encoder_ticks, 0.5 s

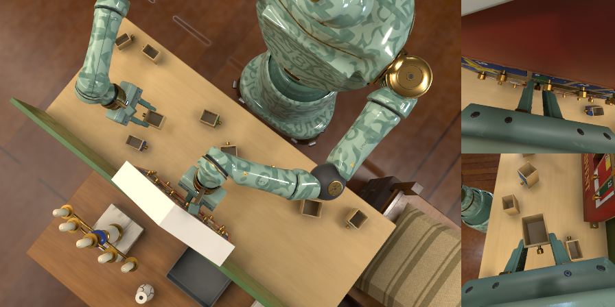R joints 90 52 -80 80 147 -100 -49, 542 -254 136, -14 54 -83, 97 25 0, 41. L joints 89 6 -64 78 80 -116 96, 656 16 219, 56 0 -83, 0 -100 -1, 18. Torso joints 254. Base. Camera 569 84 1335, -8 -6 -100, -62 79 0
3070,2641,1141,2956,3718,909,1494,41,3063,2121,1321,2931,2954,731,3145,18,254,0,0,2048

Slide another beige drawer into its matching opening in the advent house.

3120,2662,1108,3263,3396,1239,2024,1,3039,2191,1306,3098,3030,632,3294,54,254,0,0,2048
